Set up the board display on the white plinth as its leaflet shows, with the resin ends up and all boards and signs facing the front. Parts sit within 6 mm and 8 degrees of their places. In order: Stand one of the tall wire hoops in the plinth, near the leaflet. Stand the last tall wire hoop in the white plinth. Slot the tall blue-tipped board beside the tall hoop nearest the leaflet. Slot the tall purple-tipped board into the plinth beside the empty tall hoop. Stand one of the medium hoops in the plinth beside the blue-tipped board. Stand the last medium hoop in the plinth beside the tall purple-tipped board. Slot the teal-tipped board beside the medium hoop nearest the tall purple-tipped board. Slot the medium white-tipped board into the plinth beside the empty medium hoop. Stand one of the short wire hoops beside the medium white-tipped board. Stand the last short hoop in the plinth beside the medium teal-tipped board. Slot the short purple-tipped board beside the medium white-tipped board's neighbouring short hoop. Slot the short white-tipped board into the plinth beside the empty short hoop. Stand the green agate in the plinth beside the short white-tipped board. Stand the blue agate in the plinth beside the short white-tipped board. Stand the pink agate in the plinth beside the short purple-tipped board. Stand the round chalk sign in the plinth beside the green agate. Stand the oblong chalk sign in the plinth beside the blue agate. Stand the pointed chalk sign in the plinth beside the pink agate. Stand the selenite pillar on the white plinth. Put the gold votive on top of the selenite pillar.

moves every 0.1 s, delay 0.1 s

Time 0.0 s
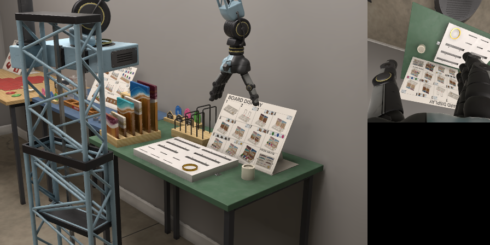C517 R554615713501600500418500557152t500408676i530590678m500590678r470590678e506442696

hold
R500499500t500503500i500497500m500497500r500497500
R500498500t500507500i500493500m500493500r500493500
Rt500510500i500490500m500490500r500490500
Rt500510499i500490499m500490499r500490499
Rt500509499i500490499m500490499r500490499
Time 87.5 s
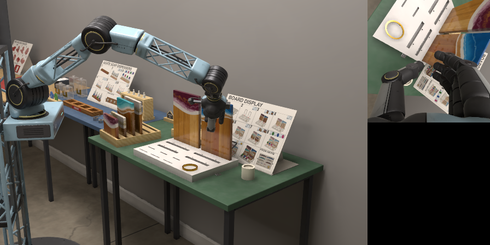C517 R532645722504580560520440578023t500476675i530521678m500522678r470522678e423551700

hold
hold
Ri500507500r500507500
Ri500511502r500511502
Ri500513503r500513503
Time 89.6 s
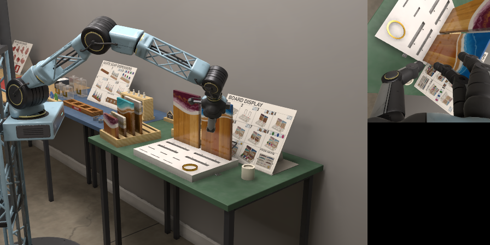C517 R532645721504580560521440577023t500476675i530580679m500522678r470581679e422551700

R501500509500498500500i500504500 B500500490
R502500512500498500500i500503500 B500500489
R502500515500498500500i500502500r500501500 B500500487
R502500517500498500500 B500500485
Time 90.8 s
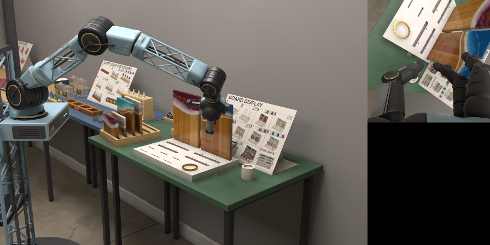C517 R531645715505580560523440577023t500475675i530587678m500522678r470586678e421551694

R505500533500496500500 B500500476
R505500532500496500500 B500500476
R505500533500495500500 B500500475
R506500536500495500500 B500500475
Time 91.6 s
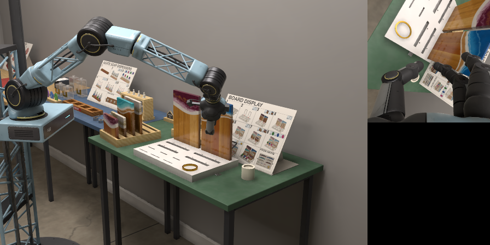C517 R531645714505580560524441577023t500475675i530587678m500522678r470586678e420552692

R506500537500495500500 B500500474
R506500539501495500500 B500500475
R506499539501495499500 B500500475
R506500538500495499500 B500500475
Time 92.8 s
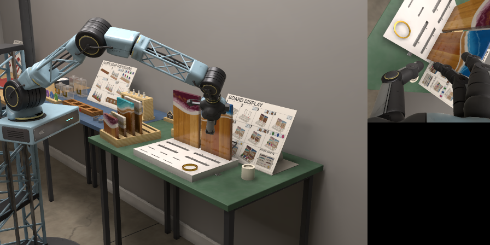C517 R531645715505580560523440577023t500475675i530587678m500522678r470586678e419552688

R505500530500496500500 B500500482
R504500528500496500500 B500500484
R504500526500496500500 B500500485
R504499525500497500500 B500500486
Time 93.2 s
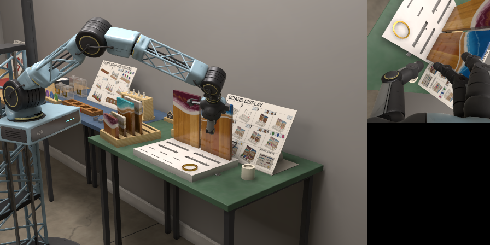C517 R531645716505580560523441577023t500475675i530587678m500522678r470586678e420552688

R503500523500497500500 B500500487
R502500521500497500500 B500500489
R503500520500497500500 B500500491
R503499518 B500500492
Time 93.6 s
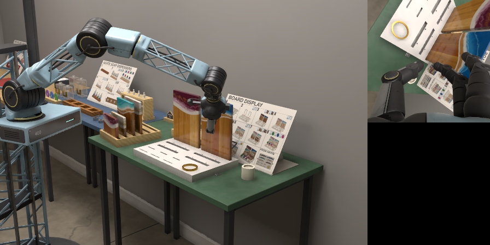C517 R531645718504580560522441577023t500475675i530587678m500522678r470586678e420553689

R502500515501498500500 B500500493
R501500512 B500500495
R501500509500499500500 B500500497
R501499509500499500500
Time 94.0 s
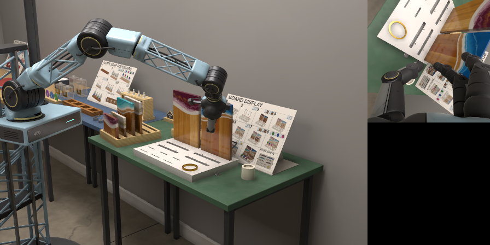C517 R532645720504579561522440577023t500475675i530587678m500522678r470586678e421553689

hold
R499500502 B501500500
R498500502 B502500500
R497500503 B503500500
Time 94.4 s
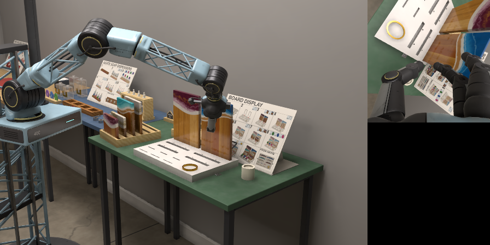C517 R532645722503579561521440577023t500475675i530587678m500522678r470586678e421553689

R497500503 B504500500
R495499502 B505500500
R494499502 B506500500
R493500503 B508500500
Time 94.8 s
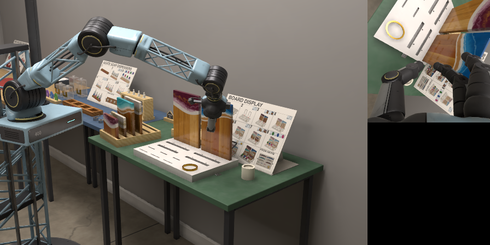C517 R532645722503579561521440577023t500475675i530587678m500522678r470586678e421551689

R493500504 B509500500
R492500504 B509500500
R491500505 B510500500
R490499505 B511500500
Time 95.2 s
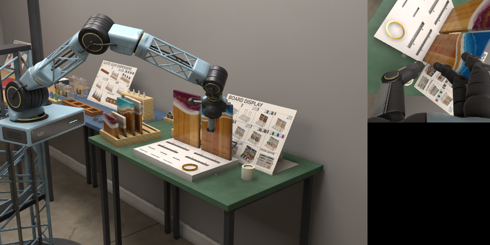C517 R532645722503579561521440577023t500475675i530587678m500522678r470586678e422549687

R490500505500499500500 B512500500
R489500506 B512500500
R488499507 B513500500
R487499507 B514500500
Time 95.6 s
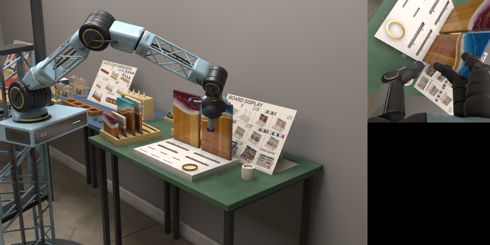C517 R532645722503580561521440577023t500475675i530587678m500522678r470586678e424545684

R487499506 B515500500
R486500506 B515500500
R485500507 B516500500
R485500508 B517500501
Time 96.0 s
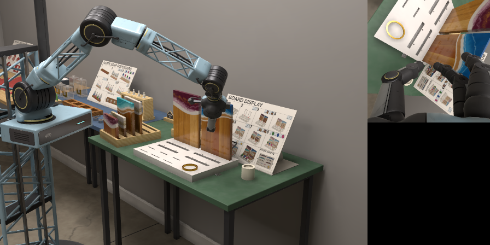C517 R532645722503580561521440577023t500475675i530587678m500522678r470586678e425541682

R486500508500500500500 B517500501
R485499508 B517500500
R484499508e491488505 B517500500
R484500508 B518500500
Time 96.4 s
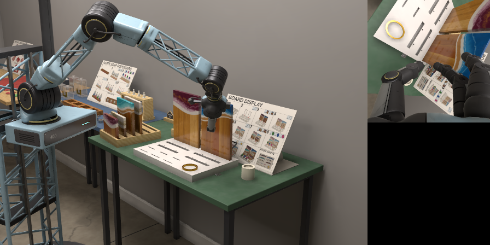C517 R532645723503580560520440578023t500475675i530587678m500522678r470586678e428537679

R485500508 B518500500
R484500508 B518500500
R484499508 B518500500
R484499509 B518500500
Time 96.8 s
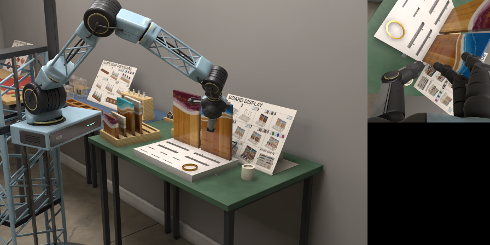C517 R532645722503580560521440578023t500475675i530587678m500522678r470586678e430532677

R485500508 B518500500
R484499507 B517500500
R484500507 B517500500
R484500508 B517500500
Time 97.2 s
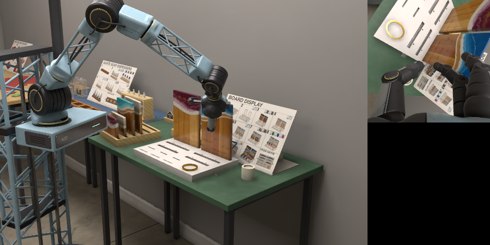C517 R532645722503580560520440578023t500475675i530587678m500522678r470586678e433528674

R486499508 B517500500
R486499508 B516500500
R486500507 B516500500
R486500507 B516500500
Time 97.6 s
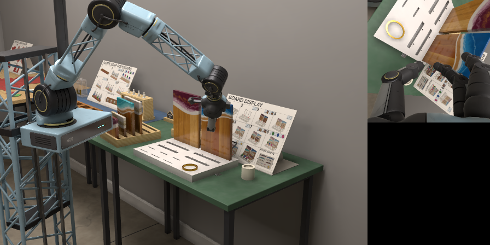C517 R532645723503580560520440578023t500475675i530587678m500522678r470586678e435525672

R487500506 B515500500
R487500507 B514500500
R488499507 B513500500
R489499506 B513500500
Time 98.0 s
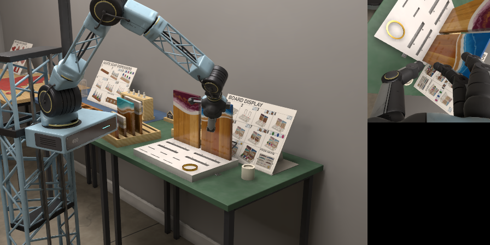C517 R532645722503580560521440578023t500475675i530587678m500522678r470586678e437522670

R490500505 B512500500
R490500504 B511500500
R491500504 B510500500
R491499504 B509500500
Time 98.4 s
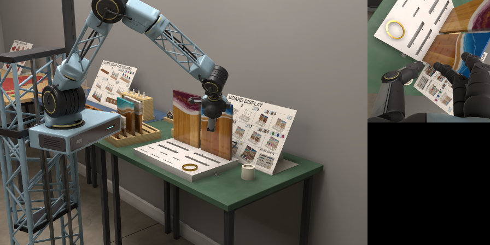C517 R532645722503580560520440578023t500475675i530587678m500522678r470586678e439520669

R493499504 B508500500
R494500504 B507500500
R495500503 B506500500
R495500502 B505500500
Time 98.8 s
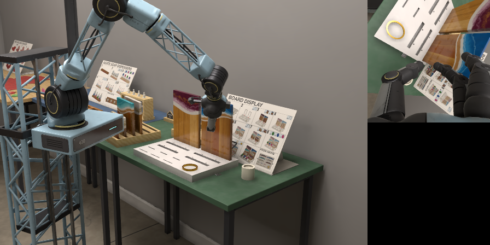C517 R532645722503580560520440578023t500475675i530587678m500522678r470586678e440518668

R496499502 B504500500
R497500502 B503500500
B502500500
hold
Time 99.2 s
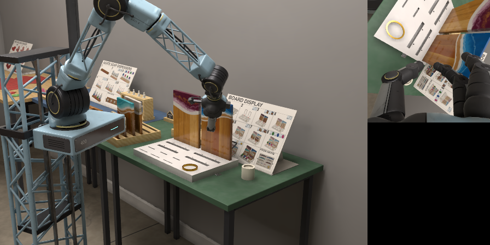C517 R532645722503580560520440578023t500475675i530587678m500522678r470586678e441518667

hold
R508502497
R519506493500499500500
R530509491501495500500
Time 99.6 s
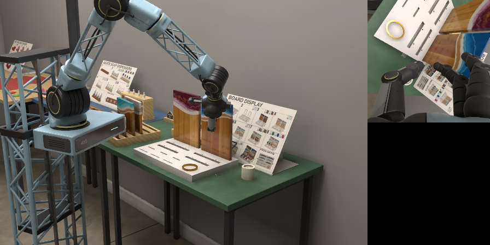C517 R533645722503580560520440578023t500475675i530587678m500522678r470586678e442518667

R537511491502491500500
R542513493503488501500
R545514495504486501500
R545514501504484500500
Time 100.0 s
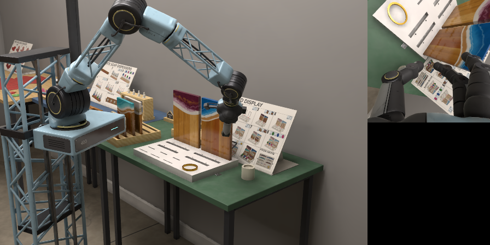C517 R548650718495578562512438578023t500475675i530587678m500522678r470586678e456531662

R543514507504483500500
R540514515504483500500
R538515522505482501500
R532514528505482501500
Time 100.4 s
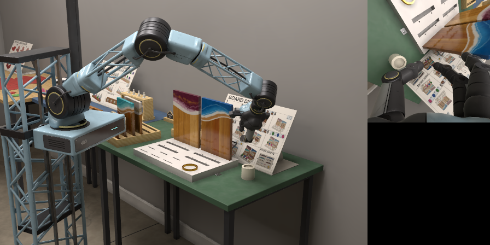C517 R565655720479574564493434575023t500475675i530587678m500522678r470586678e477553662

R526515533504482500500
R516514537504482500500
R507515540504483500500
R501516539504485501500
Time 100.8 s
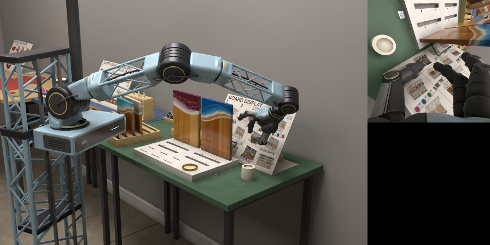C517 R576661733461569561475429566023t500475675i530587678m500522678r470586678e495576675

R498516537504487501500
R497515530503491500500
R496513522
R495508513
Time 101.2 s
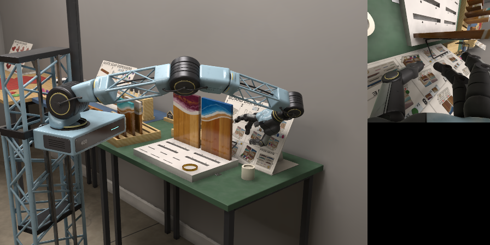C517 R576668748449566556464425556023t500475675i530587678m500522678r470586678e502589687

R496506508
hold
R499501501
hold
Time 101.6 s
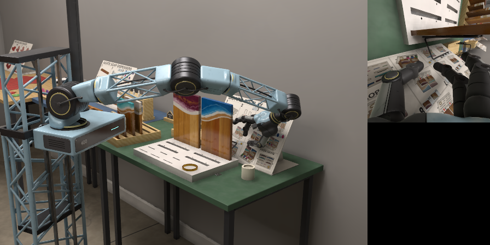C517 R574671752449566555464425556023t500475675i530587678m500522678r470586678e503589689

hold
R499500500
R495504503
R491509507
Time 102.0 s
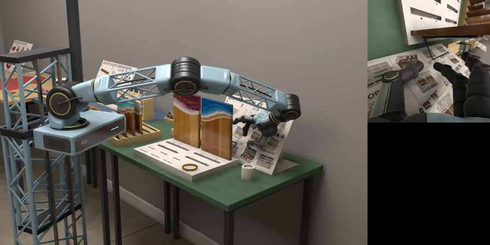C517 R574671752449566556464425556023t500475675i530587678m500522678r470586678e503589688

R487513510
R486513510
R486513510
R486513510
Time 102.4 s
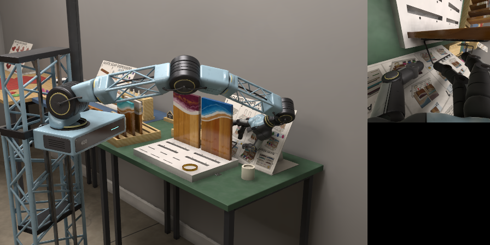C517 R569677756449566555464425556023t500475675i530587678m500522678r470586678e502587687

R486514510e499494501
R486513510e499494502
R488512509e499497500
R490511507e500499500
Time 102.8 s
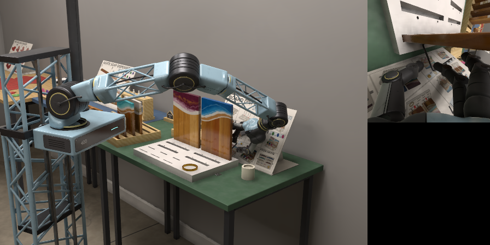C517 R563682761449566555464425556023t500475675i530587678m500522678r470586678e501585687

R493507505e500500499
R495504504
hold
R499500500
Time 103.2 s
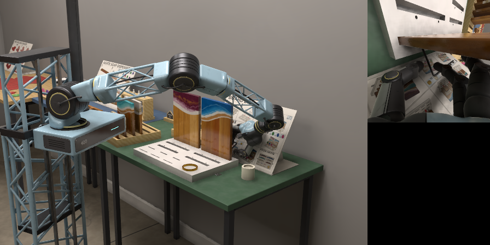C517 R561685763449566555464425556023t500475675i530587678m500522678r470586678e501585686

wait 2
R500500500
R499502501
R497503502
R496504502
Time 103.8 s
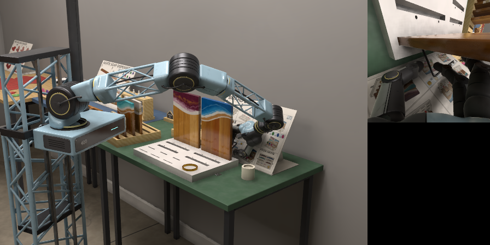C517 R560686763449566556464425556023t500475675i530587678m500522678r470586678e501585686

R496503502
R496504503
R496504503
R496504503
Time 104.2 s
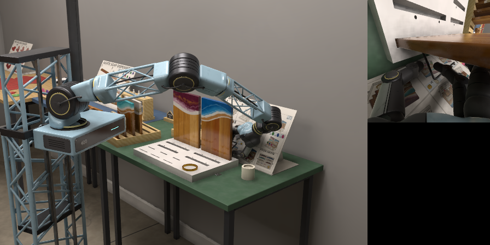C517 R559687764449566556464425556023t500475675i530587678m500522678r470586678e501585686

R497503502
R497504502
R496504502
R496504503
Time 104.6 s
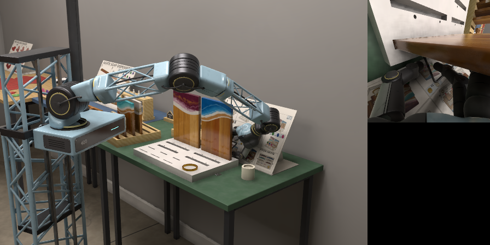C517 R557689765449566556464425556023t500475675i530587678m500522678r470586678e501585686

R496503503
hold
R499501500
hold
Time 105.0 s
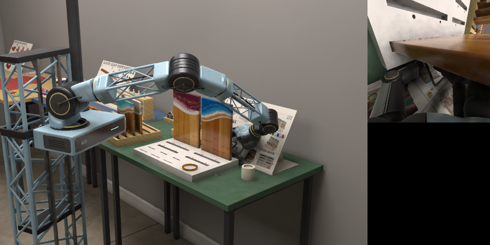C517 R556690766449566556464425556023t500475675i530587678m500522678r470586678e501585686

hold
Rt500504500m500497500
Rt500511500m500490498
Rt500511500m500490497
Rt500510499m500490497
Rm500491497
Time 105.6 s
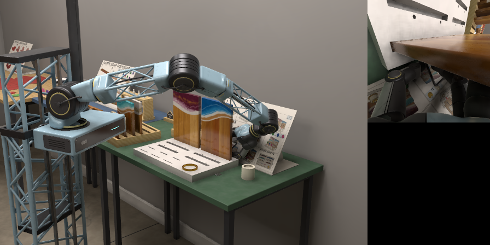C517 R556691766449566556464425556008t500483676i530587678m500514677r470586678e501585686

Rt500505499m500492498
Rt500506499
Rt500503500
hold
Rt500501500
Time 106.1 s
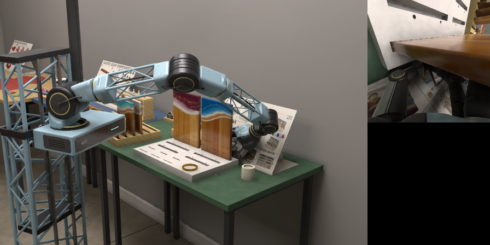C517 R556691766449566556464425556000t500488676i530587678m500507675r470586678e501585686

Rt500501499
hold
R500499500
R500496500
R501493500
R502490500500499499500
R502488500
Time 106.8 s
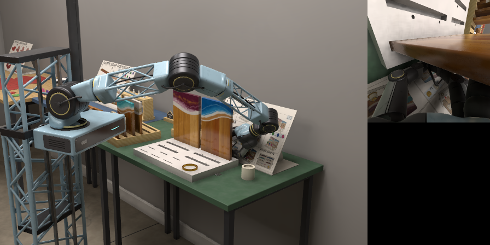C517 R556689766450566556464425556000t500487676i530587678m500507675r470586678e501585686

R502485500
R502483500
R503481500500500499500
R503481500499499499500
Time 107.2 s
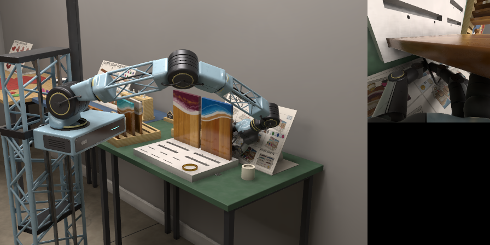C517 R557683766450567555463426556000t500487676i530587678m500507675r470586678e500581686

R503479499499499499500
R503478500
R503478499500500498500
R503479499499499497500
